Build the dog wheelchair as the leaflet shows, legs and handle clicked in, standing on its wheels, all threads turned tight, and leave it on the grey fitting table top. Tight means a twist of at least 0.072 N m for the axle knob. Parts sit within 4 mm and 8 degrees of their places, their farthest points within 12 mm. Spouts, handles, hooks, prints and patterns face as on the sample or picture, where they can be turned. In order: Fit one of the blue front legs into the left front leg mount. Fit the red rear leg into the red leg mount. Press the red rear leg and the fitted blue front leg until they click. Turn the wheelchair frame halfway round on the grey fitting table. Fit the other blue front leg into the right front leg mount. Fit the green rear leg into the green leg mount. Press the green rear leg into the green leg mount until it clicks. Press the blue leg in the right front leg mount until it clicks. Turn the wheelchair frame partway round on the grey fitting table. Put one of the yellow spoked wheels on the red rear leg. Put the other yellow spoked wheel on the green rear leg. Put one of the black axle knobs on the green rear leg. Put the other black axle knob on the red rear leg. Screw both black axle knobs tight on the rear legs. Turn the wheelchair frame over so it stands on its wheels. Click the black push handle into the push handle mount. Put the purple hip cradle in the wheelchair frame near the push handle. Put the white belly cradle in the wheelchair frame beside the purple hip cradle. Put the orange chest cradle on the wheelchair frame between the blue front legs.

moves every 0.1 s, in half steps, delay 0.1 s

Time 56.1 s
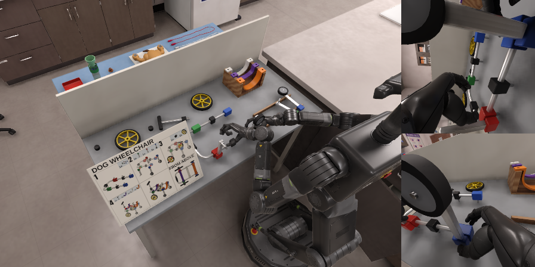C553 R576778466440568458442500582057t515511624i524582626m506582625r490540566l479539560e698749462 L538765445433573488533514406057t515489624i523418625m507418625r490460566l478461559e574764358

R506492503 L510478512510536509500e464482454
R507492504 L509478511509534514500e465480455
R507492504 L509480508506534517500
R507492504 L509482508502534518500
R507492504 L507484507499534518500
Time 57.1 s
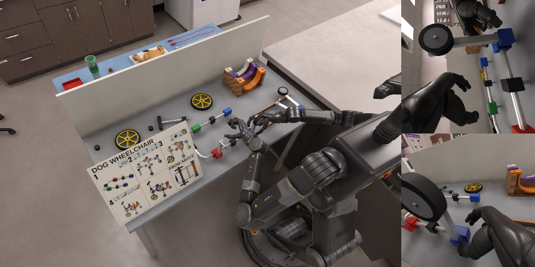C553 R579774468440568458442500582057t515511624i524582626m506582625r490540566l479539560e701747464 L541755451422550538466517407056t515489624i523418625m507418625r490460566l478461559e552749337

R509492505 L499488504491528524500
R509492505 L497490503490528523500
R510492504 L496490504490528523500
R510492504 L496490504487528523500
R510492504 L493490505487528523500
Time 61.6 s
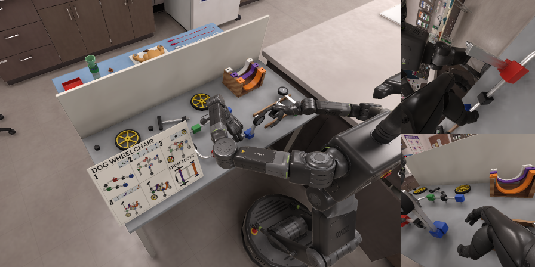C553 R600771479440568458442500582057t515511624i524582626m506582625r490540566l479539560e721738469 L549766449531593522442500582052t515487624i523421625m507420625r490460566l478461559e529710387

L503544497t500499500i501500500m500501500
L503544497t500489499i500505500m499505499r500500499l501500499
L501534499t500498500i500501500m500502500r500499500l501500500
L501526499t500492499i500505499m500505499r500500499
L501522499t500503500i500499500m500499500r500500501l500500501
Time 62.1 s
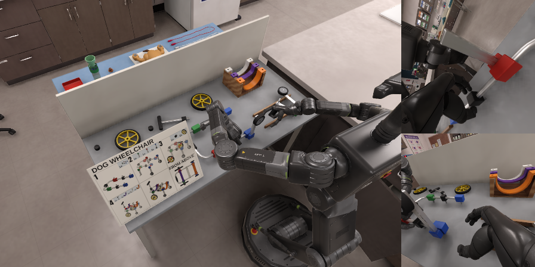C553 R600771479440568458442500582057t515511624i524582626m506582625r490540566l479539560e721738469 L549777449531593522442500582038t515479624i523426625m506426625r490460566l479461559e531715388

L501516499
Lm500498501
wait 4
L501496499
hold
L501496499
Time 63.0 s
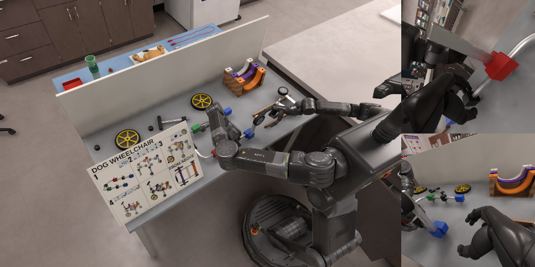C553 R600771479440568458442500582057t515511624i524582626m506582625r490540566l479539560e721738469 L549779449531593522442500582042t515481624i523425625m506425625r490460566l479461560e532716388

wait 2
Lt500499500i500501500m500501500
Lt500495500i500505500m500505500
Lm500505500
Li500505500m500505500
Lt500497500i500505500m500505500
Lt500497500i500505500m500505500
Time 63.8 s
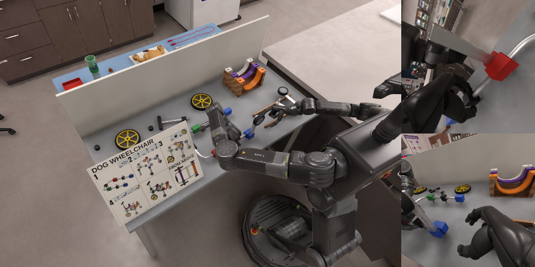C553 R600771479440568458442500582057t515511624i524582626m506582625r490540566l479539560e721738469 L549779449531593522442500582032t515477624i523430625m506430626r490460566l479461560e532716388

Li500505500m500501500
Lt500497501i500505500
Lt500499500i500501500m500502499
Lt501482495i499508497m500510496r500500498l500500498
Lt503467487i498516494m499518493r500500497
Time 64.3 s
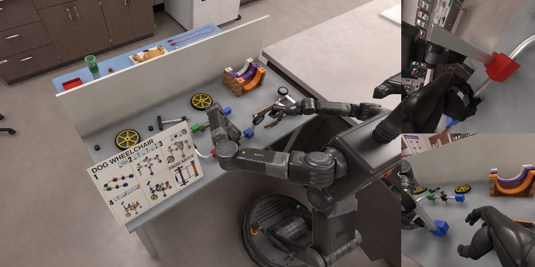C553 R600771479440568458442500582057t515511624i524582626m506582625r490540566l479539560e721738469 L549779449531593522442500582027t515475625i524435626m506432625r490460566l479461560e532716388

Lt505460481i497520492m499520491l501500497
Lr500500497l501499497
Lt505461481i497521492m499520491r500500497
Lr500500497l501500498
Lr500500497l500500498
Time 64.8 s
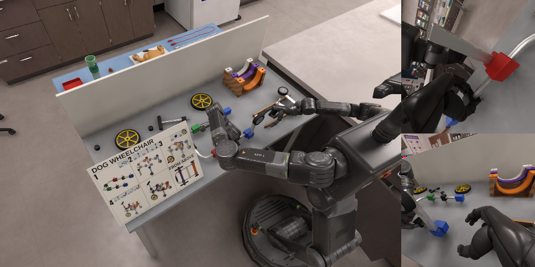C553 R600771479440568458442500582057t515511624i524582626m506582625r490540566l479539560e721738469 L549779449531593522442500582022t516472624i523435625m507435625r490460562l479460556e532716388

hold
Lr500500497l500500498
L507496501500496500500
L513496504500490500500r500499498l500499498
L519496506500480500500
L524494509500470500500e492498479
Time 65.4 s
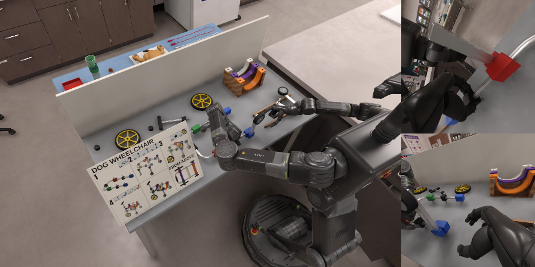C553 R600771479440568458442500582057t515511624i524582626m506582625r490540566l479539560e721738469 L551779450530593523438500579022t516472624i524435625m508435625r491460558l479460552e532716388

L526494513501462501500r499499499l500499499
L526492516501462501500
L526492516500462500500
L523494516500462500500r500498499
L521494519501462499500
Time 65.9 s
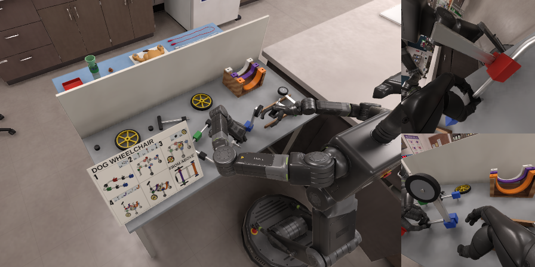C553 R600771479440568458442500582057t515511624i524582626m506582625r490540566l479539560e721738469 L557779454520593531416500554022t516472624i524435625m508435625r490459557l478459551e530717382

L519496520501460499500
L518494522501462501500
L517494520501462501500
L512492522500462500500e495496487
L511494524500462500500e495494490
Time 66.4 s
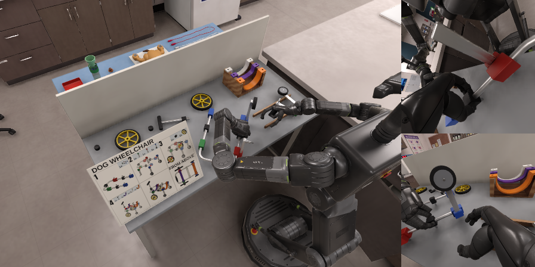C553 R600771479440568458442500582057t515511624i524582626m506582625r490540566l479539560e721738469 L560778460507593537402500521022t516472624i524435625m508435625r490457556l478459551e529718377

L510494525500462500500e497498492
L508496524500462500500e497498492
L505496524500462500500
L504494525501462501500
L503494527501462501500
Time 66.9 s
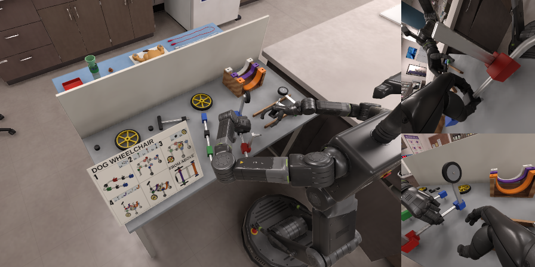C553 R600771479440568458442500582057t515511624i524582626m506582625r490540566l479539560e721738469 L561778467494593537401500485022t516472624i524435625m508435625r490457556l478459551e528718375

L500494527501462499500
L496494529501460499500
L494496527500460500500
L493496529500462500500
L490494529500462500500
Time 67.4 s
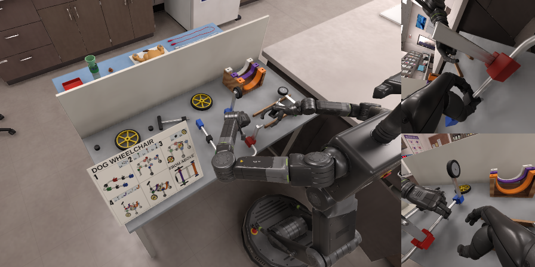C553 R600771479440568458442500582057t515511624i524582626m506582625r490540566l479539560e721738469 L560778475482593533413500451022t516472624i524435625m508435625r490457556l478459551e528717376

L489496527500462500500
L487496526500462500500
L483494525500460500500
L481494526500460500500
L480496525500460500500
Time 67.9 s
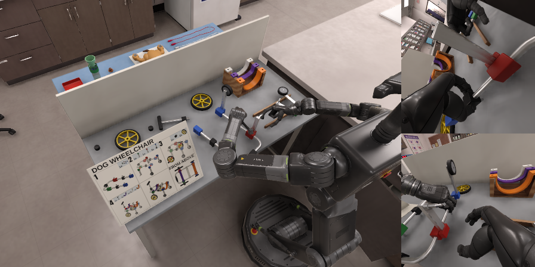C553 R600771479440568458442500582057t515511624i524582626m506582625r490540566l479539560e721738469 L555778482472593524435500424022t516472624i524435625m508435625r490457556l478459551e530718380

L477496522501462501500
L474494522501462501500
L473494521500460500500
L474494520500462500500e515508525
L473496518500462500500e514506526
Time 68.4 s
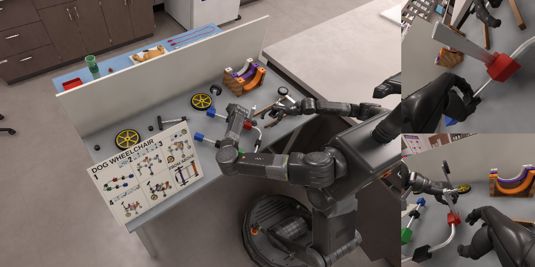C553 R600771479440568458442500582057t515511624i524582626m506582625r490540566l479539560e721738469 L547778489465593513466500406022t516472624i524435625m508435625r490457556l478459551e534722385

L471494517500462500500e515506525
L470496516500462500500e517508526
L468494511500460500500
L469496510500462500500
L468496509501462501500
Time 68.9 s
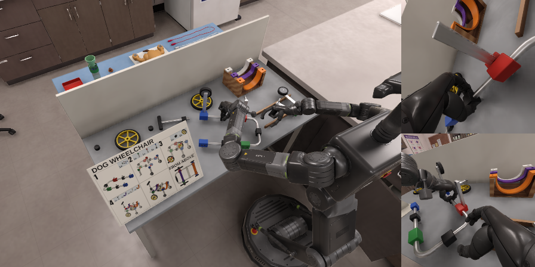C553 R600771479440568458442500582057t515511624i524582626m506582625r490540566l479539560e721738469 L538778492463593500501500400022t516472624i524435625m508435625r490457556l478459551e538724391

L466498507500462503500
L468498506499462501500
L472498504500464500500
L477498501500472500500
L486496501500482500500
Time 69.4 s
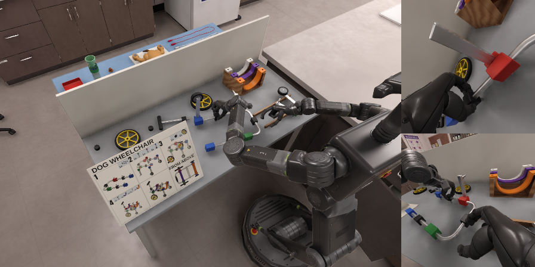C553 R600771479440568458442500582057t515511624i524582626m506582625r490540566l479539560e721738469 L530779494465593487535500406022t516472624i524435625m508435625r490457556l478459551e543726399

L493496499500490500500
hold
L501496499501498501500
L501496499
L501496499500500500500
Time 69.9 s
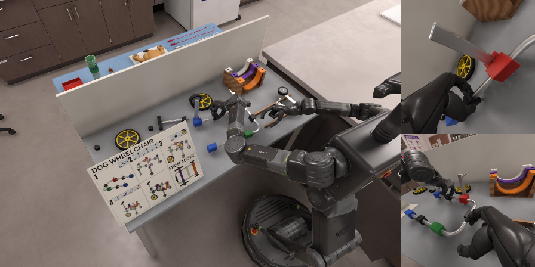C553 R600771479440568458442500582057t515511624i524582626m506582625r490540566l479539560e721738469 L528779494466593485541500409022t516472624i524435625m508435625r490457556l478459551e544726401

hold
L501498499t504464485i498519494m497519492
Lt501483495i499509498m498509497
Lt500501500i499500500m501500500
Li499499500m502499500
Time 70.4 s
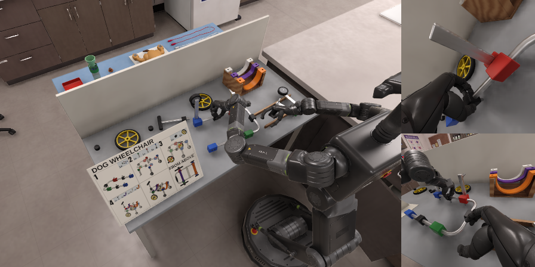C553 R600771479440568458442500582057t515511624i524582626m506582625r490540566l479539560e721738469 L528779494466593485541500409023t516473624i524435626m506435625r490457556l478459551e544726401

Lt500501500i500498500m501498500
Lt500501500i500498500m500498500
Lt500503499i500496499m500496499
Lt500509500i500491500m500491500r500502504l500500503
Lt500507500i500493500m499493500r500501504l500501503
Li500495500r500502507l501502506
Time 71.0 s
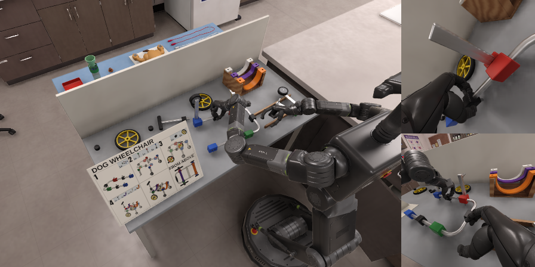C553 R600771479440568458442500582057t515511624i524582626m506582625r490540566l479539560e721738469 L528779494466593485541500409033t516478624i524430625m508430625r490458557l478459551e544726401

Lt499500500l500501503
R509496505500500503500 L500484497m499499500r500500504l500500503
R518494516503500506500 L500468497r500500502l500500502
R533492530507498507500 L503448497r500500502
R547490540510496509500 L506434497500502500500
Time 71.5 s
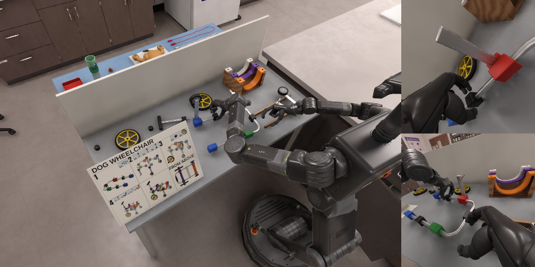C553 R601771481439568458442498582057t515511624i524582626m506582625r490540566l479539560e723737469 L528776494466593485541500409042t515482624i524425625m506425625r490459564l478460557e544725400

R563488547513496512500 L518420495503506500500r500500502l500500501e478470491
R574486546516496515500 L533412487506512497500e472468486
R582484534519496515500 L556420480504520496500
R588482526523498513500 L574434475503528494500l501501501
R585484510526498510500 L588456480502532491500
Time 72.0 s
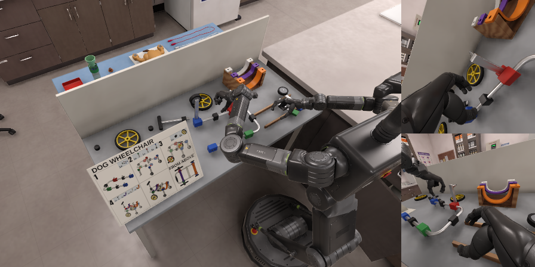C553 R618768493433566465441481578057t515511624i524582626m506582625r490540566l479539560e739725471 L535757492466594491533502406042t515482624i524425625m506425625r490459566l478460559e538718397

R583486497527498509500 L597476488499534489500
R576490488530498506500 L599494498497534489500
R567494480530500503500 L599502507497534489500
R560496476530502500500 L601506514495534487500
R558498477531504496500 L601504519495536487500e526500537
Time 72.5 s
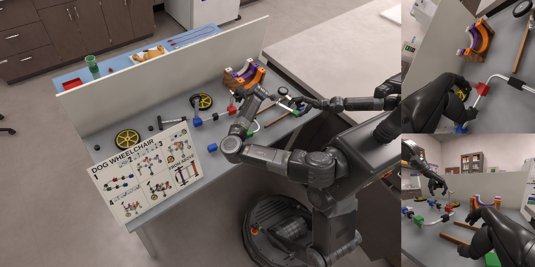C553 R639765494429568482442457570057t515511624i524582626m506582625r490540566l479539560e756716462 L561751491473596500503500400042t515482624i524425625m506425625r490459566l479461560e539719398

R559500483529504492500 L600502524494534489500
R560504487528504487500 L597502524494534489500
R562500497526506486500 L598502527495534487500
R564494507525508482500 L596502531497534489500
R566482520522508479500 L596502531497532489500
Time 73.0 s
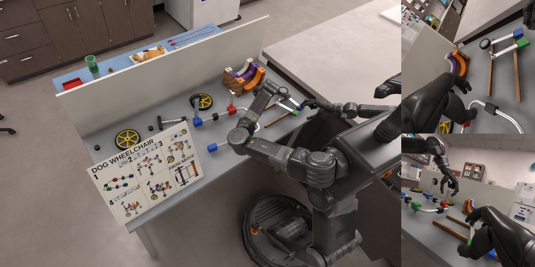C553 R656766492434575504441445559057t515511624i524582626m506582625r490540566l479539560e768717445 L588753498484599501470496405042t515482624i524425625m506425625r490459566l479461560e548720409

R566472528520510478500 L596504531497534489500
R560458535517510478500 L594508534497534489500
R552446541513510477500e519458488 L592510532498534490500
R539438543512508478500e513454504 L588512531498532490500
R526438540509506481500 L582514531498532490500
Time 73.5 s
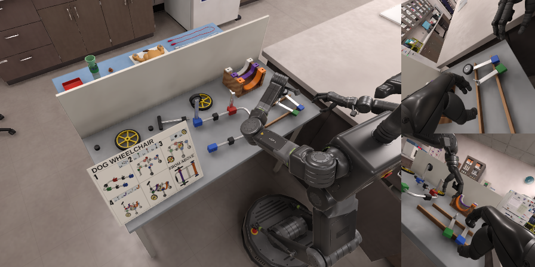C553 R674758501452585523434448555057t515511624i524582626m506582625r490540566l479539560e775710436 L615755507493600501442497419042t515482624i524425625m506425625r490459566l479461560e564719422

R517448529505506486500 L565512524498526490500e557484533
R511464518504504490500 L543508515500516494500e535478524
R505480510 L522504506500508497500e519482515
R499490501 L506500500501504499500
hold
